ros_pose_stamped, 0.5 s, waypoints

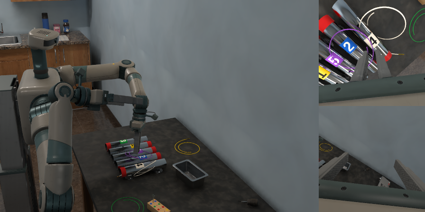R 393 -428 575, 92 25 -29, 35 -86 37, 128. L 484 -54 134, -13 -20 -97, -39 -89 23, 20. Base. Camera 206 -1611 1085, 23 89 -40, 97 -24 2
right_pose: {position: {x: 0.3933, y: -0.4283, z: 0.5751}, orientation: {x: 0.761, y: 0.260, z: 0.594, w: 0.037}}
right_gripper: {position: 0.1280}
left_pose: {position: {x: 0.4842, y: -0.0542, z: 0.1340}, orientation: {x: 0.971, y: -0.206, z: -0.041, w: 0.111}}
left_gripper: {position: 0.0203}
base: {forward: 0.0000, left: 0.0000, turn_left: 0.000}

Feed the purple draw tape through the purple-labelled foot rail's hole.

right_pose: {position: {x: 0.3936, y: -0.4290, z: 0.5747}, orientation: {x: 0.760, y: 0.260, z: 0.594, w: 0.036}}
left_pose: {position: {x: 0.4792, y: -0.0651, z: 0.0986}, orientation: {x: 0.967, y: -0.224, z: -0.055, w: 0.109}}
base: {forward: 0.0001, left: 0.0002, turn_left: 0.000}
